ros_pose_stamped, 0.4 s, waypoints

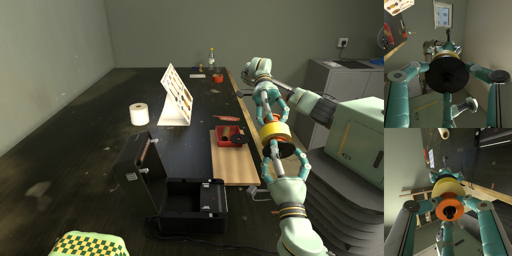R 382 -121 1125, 31 84 -45, -62 -19 -76, 29, tips 0 -20 145, 20 13 146, -20 12 146. L 421 -25 1080, -34 -84 42, 60 15 79, 80, tips 0 46 147, 42 -25 146, -41 -26 146. Base. Camera 824 402 1456, -28 -83 -48, -94 33 -1
right_pose: {position: {x: 0.3820, y: -0.1211, z: 1.1254}, orientation: {x: -0.770, y: 0.367, z: 0.049, w: 0.520}}
right_gripper: {position: 0.0287}
right_thumb: {thumb_x: 0.0000, thumb_y: -0.0199, thumb_z: 0.1453}
right_index: {index_x: 0.0203, index_y: 0.0127, index_z: 0.1458}
right_middle: {middle_x: -0.0199, middle_y: 0.0121, middle_z: 0.1462}
left_pose: {position: {x: 0.4212, y: -0.0253, z: 1.0801}, orientation: {x: 0.539, y: 0.039, z: -0.370, w: 0.756}}
left_gripper: {position: 0.0802}
left_thumb: {thumb_x: 0.0000, thumb_y: 0.0464, thumb_z: 0.1466}
left_index: {index_x: 0.0419, index_y: -0.0254, index_z: 0.1461}
left_middle: {middle_x: -0.0415, middle_y: -0.0258, middle_z: 0.1463}
base: {forward: 0.0000, left: 0.0000, turn_left: 0.000}

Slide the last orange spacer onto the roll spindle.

right_pose: {position: {x: 0.3861, y: -0.1099, z: 1.1204}, orientation: {x: -0.769, y: 0.368, z: 0.048, w: 0.521}}
right_gripper: {position: 0.0135}
right_thumb: {thumb_x: 0.0000, thumb_y: -0.0059, thumb_z: 0.1393}
right_index: {index_x: -0.0056, index_y: 0.0004, index_z: 0.1308}
right_middle: {middle_x: 0.0071, middle_y: -0.0009, middle_z: 0.1302}
left_pose: {position: {x: 0.4212, y: -0.0253, z: 1.0807}, orientation: {x: 0.537, y: 0.039, z: -0.370, w: 0.757}}
left_gripper: {position: 0.0652}
left_thumb: {thumb_x: 0.0010, thumb_y: 0.0194, thumb_z: 0.1396}
left_index: {index_x: 0.0012, index_y: -0.0051, index_z: 0.1301}
left_middle: {middle_x: -0.0026, middle_y: -0.0054, middle_z: 0.1313}
base: {forward: 0.0000, left: -0.0001, turn_left: 0.000}
